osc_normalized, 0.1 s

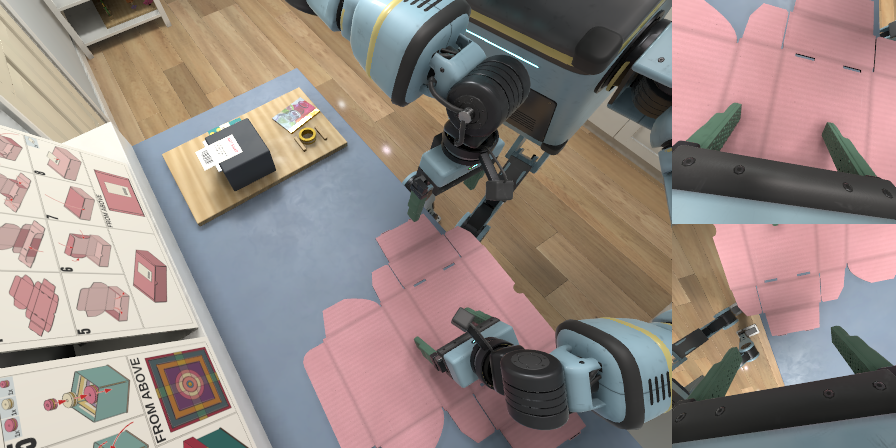R 400 108 177, 5 -1 -100, 98 -21 5, 110. L 517 251 18, -15 -55 -82, -97 26 0, 100. Camera 724 238 687, -28 -38 -88, -73 68 -6

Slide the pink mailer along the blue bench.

[0.001, -0.001, 0.000, 0.000, 0.000, 0.000, -1.00, 0.014, -0.038, 0.000, 0.000, 0.000, 0.000, -0.82]
